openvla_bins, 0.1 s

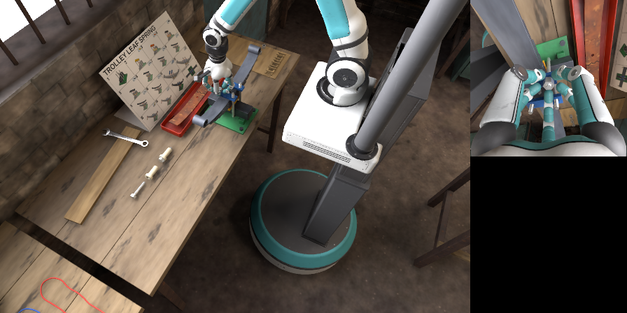R -60 -264 1235, 1 53 85, 15 -84 52, 29, tips 0 -23 146, 21 -7 146, 13 18 146, -14 18 147, -22 -7 147. Base. Camera 1923, 0 -53 -85

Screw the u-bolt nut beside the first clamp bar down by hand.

128 128 128 128 106 94 49 128 128 128 128 128 128 128 128 128 128 128 128 128 128 128 128 128 128
